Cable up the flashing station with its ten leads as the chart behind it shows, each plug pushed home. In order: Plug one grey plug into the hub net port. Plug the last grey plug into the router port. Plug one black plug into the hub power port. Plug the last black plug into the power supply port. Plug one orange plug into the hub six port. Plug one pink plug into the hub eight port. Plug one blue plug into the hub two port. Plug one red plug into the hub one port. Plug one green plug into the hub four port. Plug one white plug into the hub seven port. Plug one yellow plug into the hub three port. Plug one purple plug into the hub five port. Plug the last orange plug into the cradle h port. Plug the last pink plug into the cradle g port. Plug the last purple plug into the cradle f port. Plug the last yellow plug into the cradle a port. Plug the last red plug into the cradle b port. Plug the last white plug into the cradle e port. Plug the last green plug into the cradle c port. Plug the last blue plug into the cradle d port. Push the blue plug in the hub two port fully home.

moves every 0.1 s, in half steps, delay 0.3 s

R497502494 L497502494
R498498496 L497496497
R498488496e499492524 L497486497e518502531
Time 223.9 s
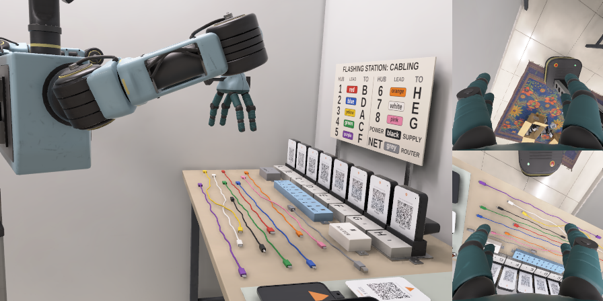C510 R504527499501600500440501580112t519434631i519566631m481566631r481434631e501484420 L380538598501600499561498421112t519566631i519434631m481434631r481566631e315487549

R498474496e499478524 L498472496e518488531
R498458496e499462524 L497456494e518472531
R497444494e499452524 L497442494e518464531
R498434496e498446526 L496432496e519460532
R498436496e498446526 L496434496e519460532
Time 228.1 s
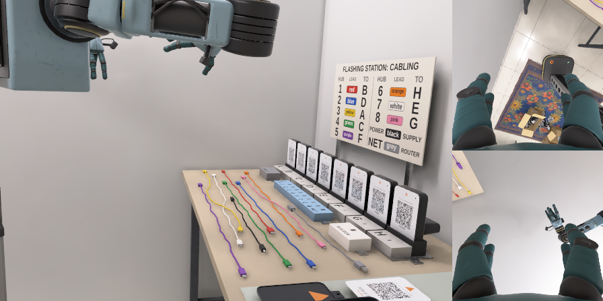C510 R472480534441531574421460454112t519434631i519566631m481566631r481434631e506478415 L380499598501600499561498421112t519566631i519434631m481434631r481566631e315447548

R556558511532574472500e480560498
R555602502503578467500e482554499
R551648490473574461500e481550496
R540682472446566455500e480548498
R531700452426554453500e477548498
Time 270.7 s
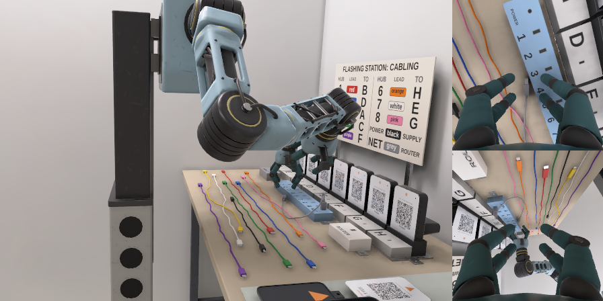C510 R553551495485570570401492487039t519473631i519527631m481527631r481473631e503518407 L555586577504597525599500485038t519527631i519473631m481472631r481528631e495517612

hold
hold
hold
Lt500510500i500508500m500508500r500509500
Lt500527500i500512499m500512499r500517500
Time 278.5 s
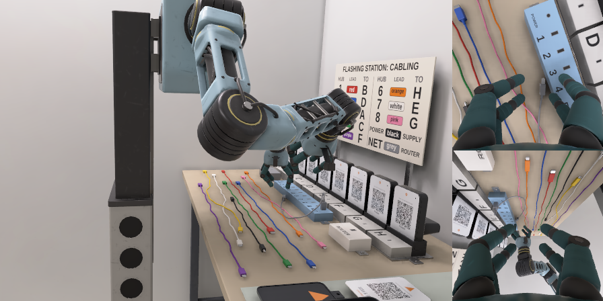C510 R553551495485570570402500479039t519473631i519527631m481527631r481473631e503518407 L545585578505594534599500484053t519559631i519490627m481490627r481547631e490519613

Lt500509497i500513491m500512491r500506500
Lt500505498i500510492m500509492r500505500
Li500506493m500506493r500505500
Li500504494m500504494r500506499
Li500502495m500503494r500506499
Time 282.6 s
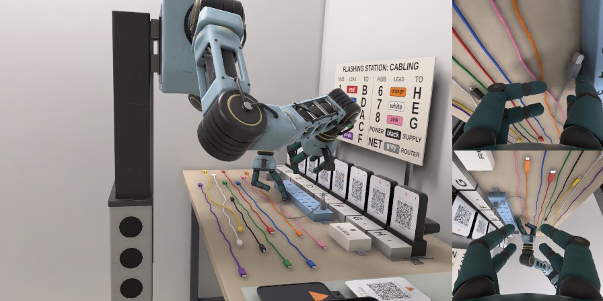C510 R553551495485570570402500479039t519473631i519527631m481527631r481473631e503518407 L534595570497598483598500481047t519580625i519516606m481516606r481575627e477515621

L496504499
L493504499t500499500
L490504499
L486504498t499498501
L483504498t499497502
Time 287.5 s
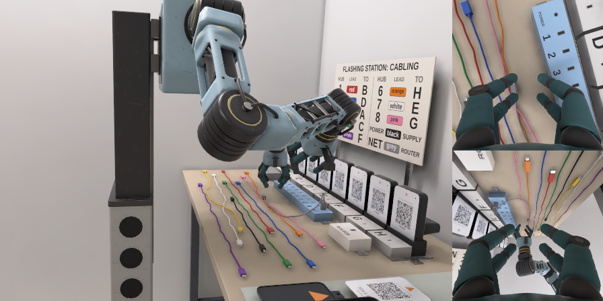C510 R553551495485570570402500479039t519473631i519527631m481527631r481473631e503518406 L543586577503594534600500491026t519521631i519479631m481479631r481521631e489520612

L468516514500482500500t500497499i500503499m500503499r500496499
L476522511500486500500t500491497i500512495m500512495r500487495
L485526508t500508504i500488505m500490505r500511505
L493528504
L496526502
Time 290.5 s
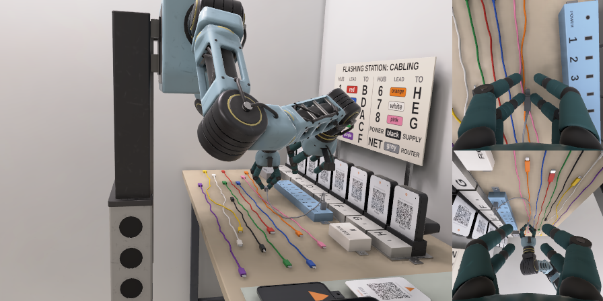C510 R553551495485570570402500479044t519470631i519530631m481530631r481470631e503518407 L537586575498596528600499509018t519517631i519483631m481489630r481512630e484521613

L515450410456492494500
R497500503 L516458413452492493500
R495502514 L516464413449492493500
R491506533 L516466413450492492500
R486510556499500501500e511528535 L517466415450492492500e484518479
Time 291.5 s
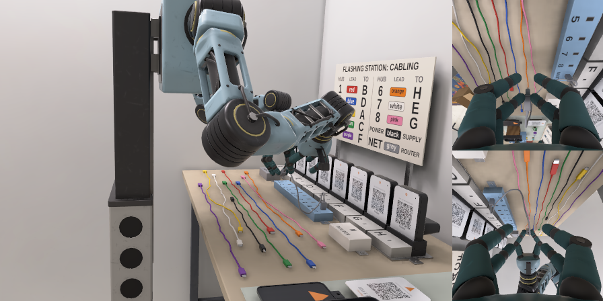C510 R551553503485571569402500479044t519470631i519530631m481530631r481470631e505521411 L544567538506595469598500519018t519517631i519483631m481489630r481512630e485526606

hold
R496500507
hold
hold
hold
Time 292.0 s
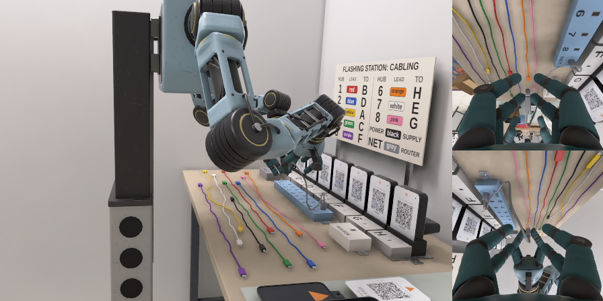C510 R550555510485571569402500479044t519470631i519530631m481530631r481470631e506525417 L545564532509591458598500521018t519517631i519483631m481489630r481512630e483527604

R497506506t500505500i500495500m500495500r500505500
R493514513499500499500
R490526526t500505500m500495500r500505500
R486532536497502497500t500505500i500495500m500495500r500506500
R486536539t500505500i500495500m500495500r500506500
R488532536t500505500i500495500m500495500r500506500
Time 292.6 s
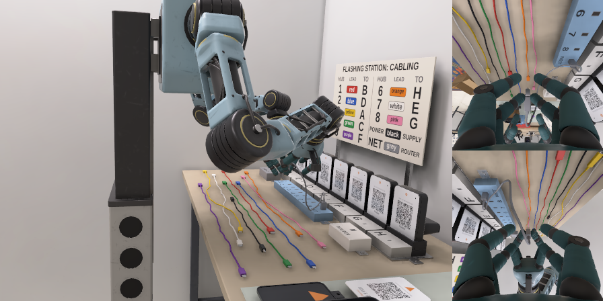C510 R549556512485571569402500479037t519474631i519527631m481527631r481474631e507526417 L545565532509591458598500521018t519517631i519483631m481489630r481512630e483527605

R492526526t500506500i500495500m500495500r500506500
R494516519t500505500i500495500m500495500r500506500
Rt500505500i500495500m500495500r500506500
Rt500506500i500495500m500495500r500506500
R497500500t500506500i500495500m500495500r500506500
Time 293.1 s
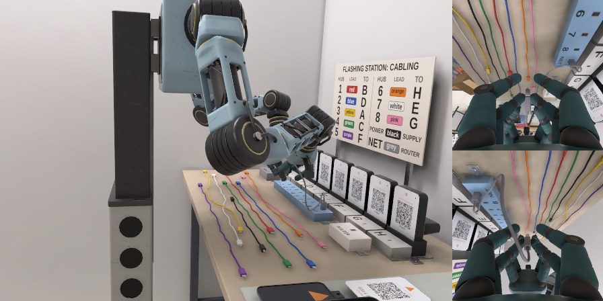C510 R547563519486572568402500480022t519482631i519520631m481520631r481482631e506529422 L545565532509591458598500521018t519517631i519483631m481489630r481512630e483527605

Rt500506500i500495500m500495500r500506500
Rt500506500i500495500m500495500r500501500
Rt500506500i500495500m500499500r500500499
Rt500505500i500495500
Ri500495500m500501500
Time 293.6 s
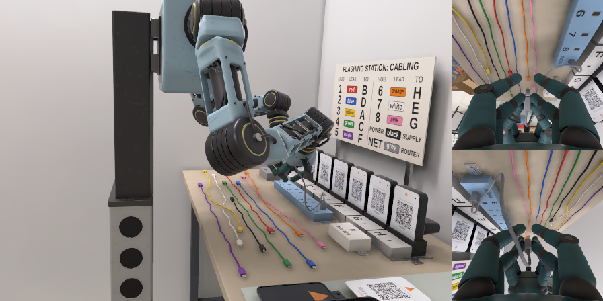C510 R547564519486572568402500480007t519490631i519513631m481514631r481488632e506529423 L545565532509591458598500521018t519517631i519483631m481489630r481512630e483527605

Ri500495500
Rt500502499i500498499m500497499r500502499
Rt500505498i500495498m500493498r500506498
hold
Ri500495498r500506498
hold
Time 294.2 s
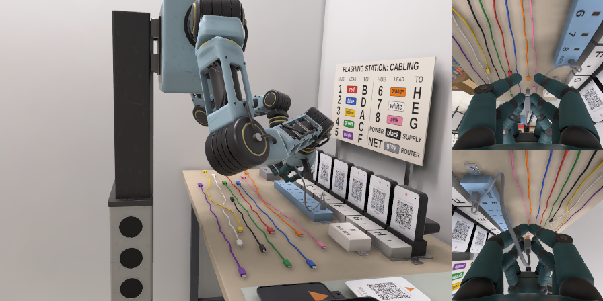C510 R547564519486572568402500480000t519495632i519508632m481513631r481487631e506529423 L545565532509590458598500521018t519517631i519483631m481489630r481512630e483527605

Rm500495498
hold
Rt500503498
Ri500496498
Rt500511491i500490494m500486493r500515493
Rt500515489i500488494m500485493
Ri500487494
Ri500486493m500486494
hold
hold
Ri500485493
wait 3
Rt500496504i500497501m500501501r500499501
hold
Rm500501500r500499500
Rt500499500i500498499m500496499r500503499
Rt500508495i500485492m500483493r500517493
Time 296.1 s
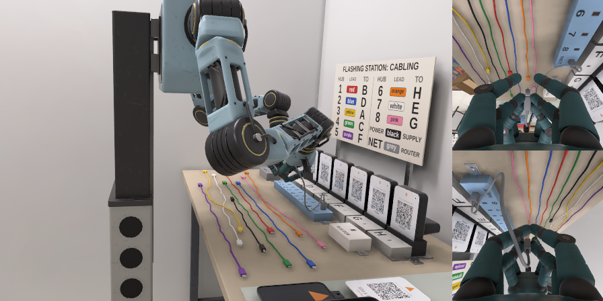C510 R547564519486572568402500480000t519498628i519510631m481511631r481488631e506529423 L545564532509590458598500521018t519517631i519483631m481489630r481512630e483527605

Rt500518488i500472481m500469482r500531483
Rt500520486i500469477m500467478r500534478
Rt500513492i500478486m500475486r500525486
Rt500505497i500488493m500484493r500516493
Rt500499500i500498498m500494497r500506497
Rt500497500i500500499m500496498r500504498
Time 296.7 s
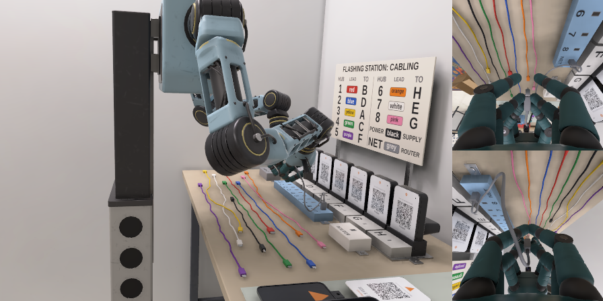C510 R547564519486572568402500480000t519497629i519507630m481510631r481488631e506529423 L545565532509590458598500521018t519517631i519483631m481489630r481512630e483527605

Rt500498500i500500499m500495498r500505498
hold
Rt500505498i500492496m500488495r500512495
Rt500515492i500478486m500473485r500527485
Rt500523485i500467474m500461472r500539473
Rt500517489i500473481m500467478r500533479
Rt500511494i500482489m500475486r500525486
Rt500504498i500491495m500483492r500516493
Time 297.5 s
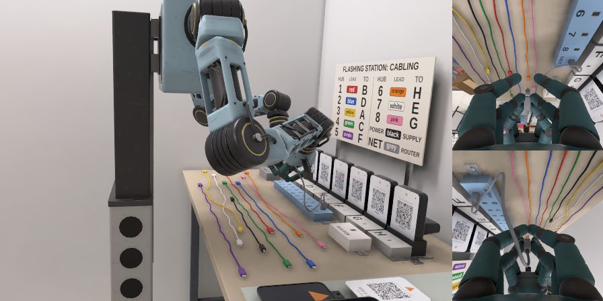C510 R547564519486572568402500480000t519495629i519506629m481511631r481488631e506529423 L545565532509590458598500521018t519517631i519483631m481489630r481512630e483527605

Rt500497501i500501500m500493497r500507497
Rt500496501i500503501m500496498r500504498
Ri500503501m500495498r500505498
hold
Rt500511495i500485492m500478490r500522490
Rt500521488i500470479m500465477r500535478
Rt500523485i500467474m500461470r500539471
Rt500516491i500476483m500468479r500532480 Lm500510496r500490496
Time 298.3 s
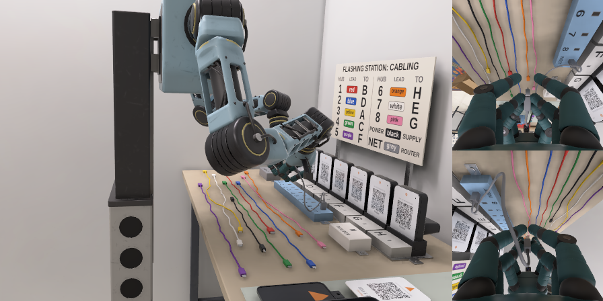C510 R547564519486572568402500480001t519492629i519509629m481512631r481487631e506529423 L545565532509590458598500521018t519517631i519483631m481489630r481512630e483527605

Rt500509495i500484490m500476486r500524487 Lm500502499r500498499
Rt500503499i500493496m500485493r500515493 Lt500502500i500498500m500498500r500502500
Rt500496502i500503501m500494498r500506498 Lt500504500i500496500m500496500r500504500
Rt500495502i500504502m500495499r500504499 Lt500507500i500493500m500491500r500509500
Rm500495498 Lt500509500i500491500m500485500r500514500
Rt500506497i500492496m500485493r500515493 Lm500488501r500511501
Rt500518490i500476484m500470481r500530482
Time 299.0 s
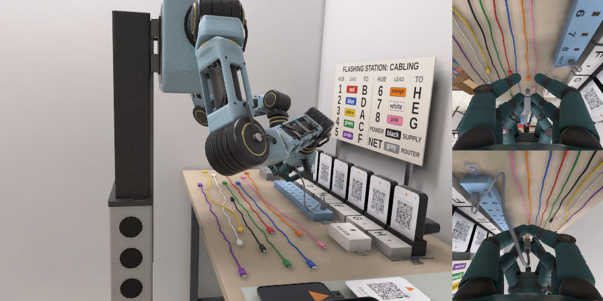C510 R547564519486572568402500480000t519494628i519507628m481511631r481488631e506529423 L545564532509590458598500521021t519519631i519481631m481487630r481514630e483527605

Rt500525484i500466473m500460470r500540470
Rt500519489i500473480m500465476r500535476
Rt500512493i500481488m500473484r500528484 Lr500501500
Rt500506498i500490495m500481491r500519491
Rt500499501i500499500m500490496r500510496
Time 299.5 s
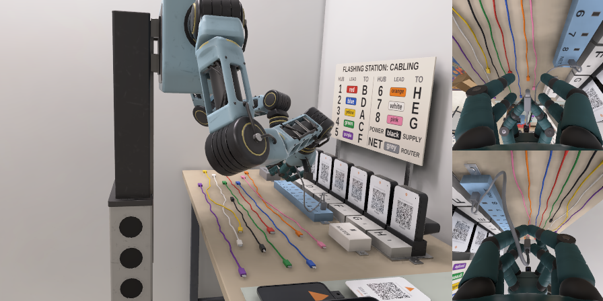C510 R547564519486572568402500480000t519495627i519505627m481510631r481488631e506529423 L545565532509590458598500521039t519528631i519473631m481473631r481527631e483527605

Rt500495502i500505502m500496498r500504498
Rr500505498 L499498501
Rt500499500i500502500m500493497r500507497 L496494507
Rt500512494i500483491m500477488r500523488 L495486514
Rt500522487i500469478m500464476r500536476 L492478526
R499500499499502499500t500522486i500469476m500462472r500539472 L492476529500498500500
R503498494496508502500t500515491i500478485m500469480r500532481 L501480520500492500500
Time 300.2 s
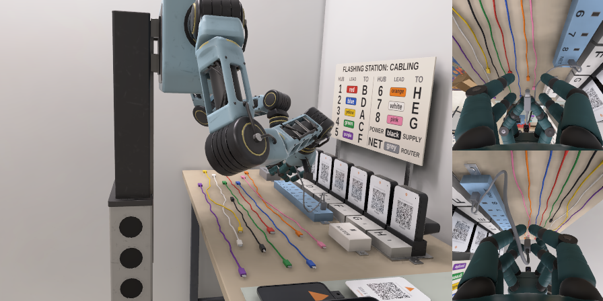C510 R547564519486572568402500480003t519491629i519509629m481511631r481487631e506529423 L545564533509590458598500521039t519528631i519473631m481473631r481527631e483527605

R507498487492516503500t500509496i500486492m500477488r500524488 L510492501499482499500
R513496477488526507500t500502500i500495498m500486494r500515494e487500496 L526510472497472497500
R519496468485536510500t500496502i500505502m500495498r500505498 L538526451496462496500
R523496464481542512500t500496501i500506502m500496498r500505498 L546536436494456495500
R524496462479544513500t500497501m500495498r500505498 L550538429494452495500
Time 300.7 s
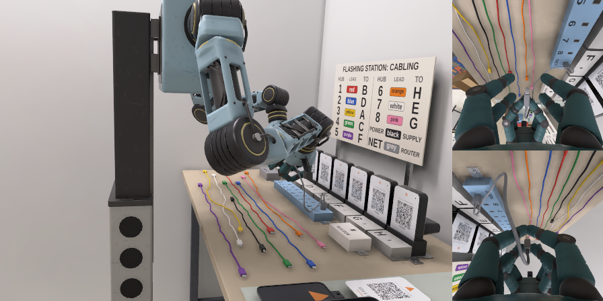C510 R548564519488573567401500483000t519495627i519505627m481510631r481488631e506529423 L545561537511590459597500525039t519528631i519473631m481473631r481527631e482526608

R524496462479544513500t500506497i500492496m500485493r500515493 L551538428493452493500
R524494462479544513500t500518491i500475485m500470482r500530483 L547536432494454495500e506530421
R523494464479544513500t500525484i500465474m500461471r500540471 L539530444494462495500e502524431
R523494464478544515500t500522486i500468476m500463472 L527522457496472496500
R524494465478546515500t500522487 L516512474497482497500
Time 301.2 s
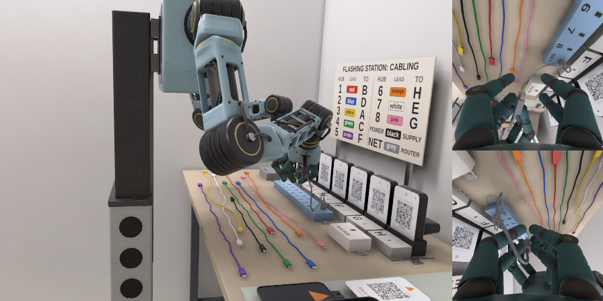C510 R553563512499580559401491511001t519492629i519509628m481510631r481487631e503529422 L554567525524589460586500551039t519528631i519472631m481472631r481527631e484531596

R524494465476546514500i500468477e506510520 Lm500501499
R524494465478546512500t500523487
R526494464478544512500t500523486
R524494465479544513500t500524485i500467475
R526496464478544515500
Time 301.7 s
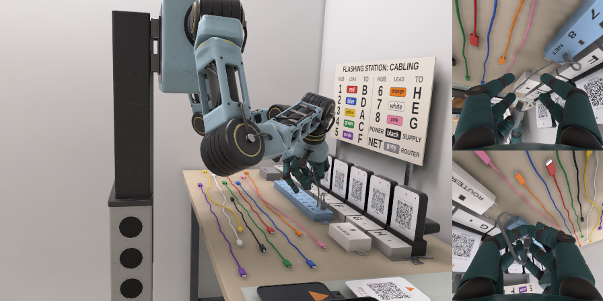C510 R558562504507588546411485542000t519496628i519505627m481508630r481487631e504530423 L560572517533587463575500567039t519528631i519472631m481472631r481527631e484535586

R526496464478546515500
R526494464476546514500t500524485i500466475 Lm500500501
R527494462478546512500
R526494464478544512500
R526496464479544513500i500465474
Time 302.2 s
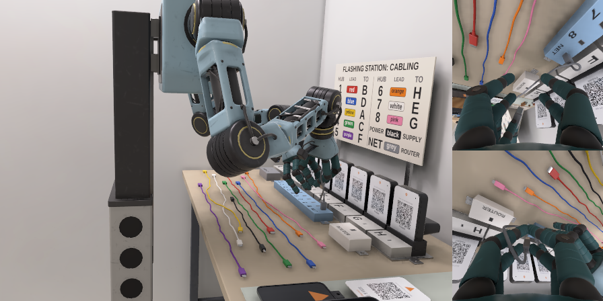C510 R564562496510595530430485570000t519496628i519505628m481508630r481487631e507531427 L560572517533587463574500567039t519528631i519472631m481473631r481527631e484535586

R526496464478544515500e529504533
R527496462478544515500i500465473e536498526
R527504465479542513500e543488507
R527524471482536511500e543480489
R526550478486526506500e534482488
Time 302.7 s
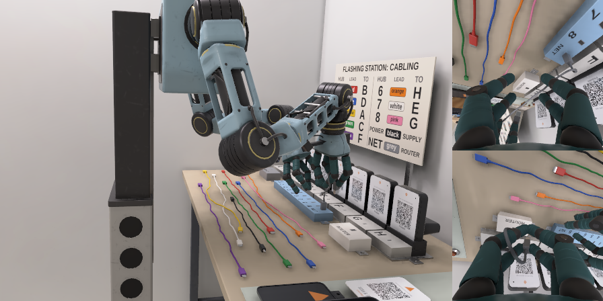C510 R569561488507599513456491590000t519496629i519505629m481508630r481487631e512532432 L560572517533587463574500567039t519528631i519472631m481473631r481527631e484535586

R526574486492516503500
R527584495
R523574502
R520554505
R513534507
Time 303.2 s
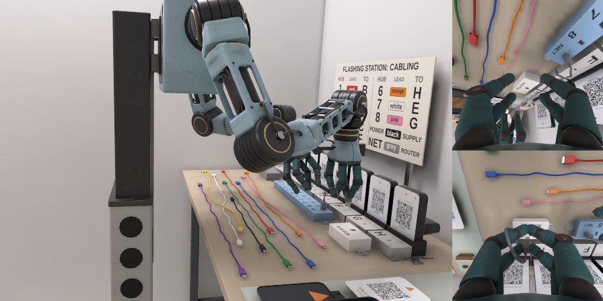C510 R575567482501600500479500598000t519496629i519505629m481508630r481487631e519529432 L560572517533587463574500567039t519528631i519472631m481473631r481527631e484535586

R509518505
R504508504
R501504501
hold
R497500500500500500500
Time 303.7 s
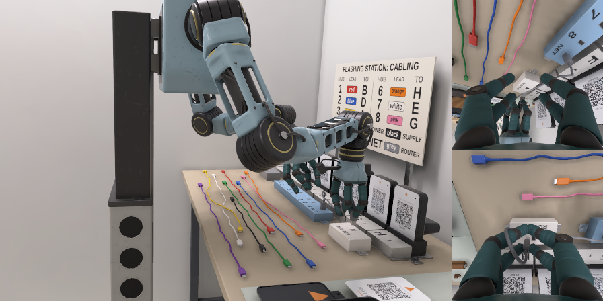C510 R579579483500600500480501598000t519496629i519505629m481508630r481487631e520529434 L560572517533587463574500567039t519528631i519472631m481473631r481527631e484535586

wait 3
R499498501
R500500503
R500500506499500501500
R502502510494500503500
R503502511493500504500
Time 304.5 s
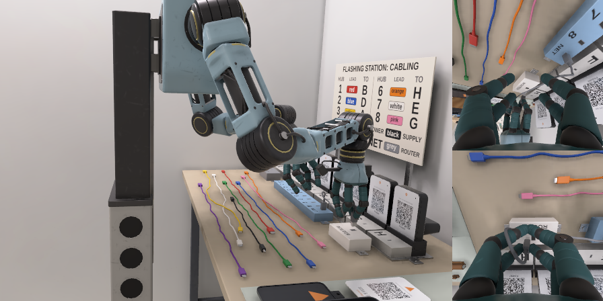C510 R579579483500600500480500598000t519496629i519505629m481508630r481487631e520530434 L560572517533587463574500567039t519528631i519472631m481473631r481527631e484535586

R503502511492500506500
R503502514492500506500
R503502514492500506500
R503502514493500504500
R502502513493500504500
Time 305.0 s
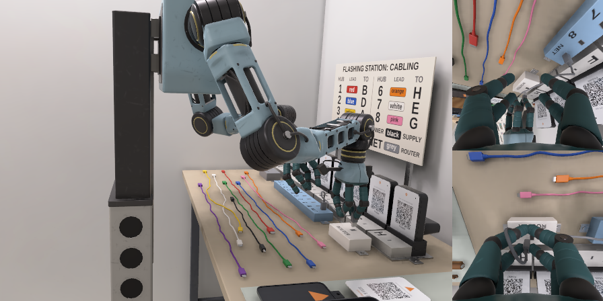C510 R580580484498600497480503598000t519496629i519505629m481508630r481487631e523529437 L560572517533587463574500567039t519528631i519472631m481473631r481527631e484535586

R502504510
R500508508497500503500
R500512506499500501500
R500512503
R499512501
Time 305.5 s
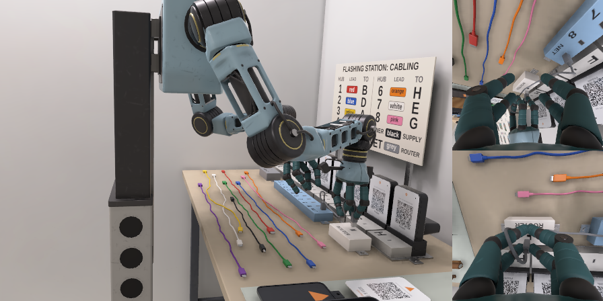C510 R581581487494599492479507598000t519496629i519505629m481508630r481487631e526529442 L560572517533587463574500567039t519528631i519472631m481473631r481527631e484535586

R497512500
R497514500
R499514499
R497514500
R497516500
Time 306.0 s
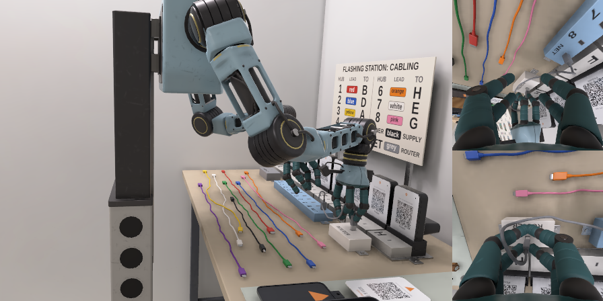C510 R581583488493599491479507598000t519496629i519505629m481508630r481487631e526529443 L560572517533587463574500567039t519528631i519472631m481473631r481527631e484535586

R497516500
R497518500m500464473
R497520500
R497520500
R499516499
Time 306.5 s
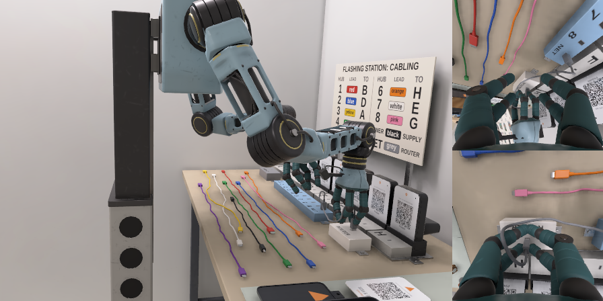C510 R581585487494599491480508598000t519496629i519505629m481508630r481487631e526529443 L560572517533587463574500567039t519528631i519472631m481473631r481527631e484535586

R497514500
hold
hold
Rt500519490i500471481m500470480r500535478
Rt500488502i500507501m500505499r500497499
